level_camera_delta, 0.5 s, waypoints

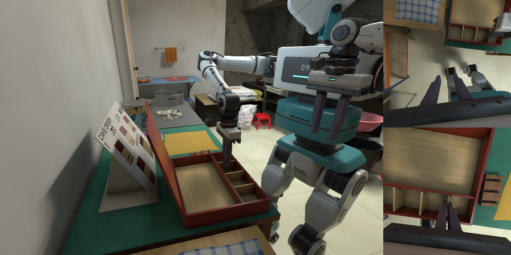R 133 437 675, 0 100 0, -23 0 97, 5. L 377 231 510, 0 100 0, -48 0 88, 40. Base. Camera 1260, -1 38 93, 100 2 0

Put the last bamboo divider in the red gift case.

R500501500500500500515 L500500500
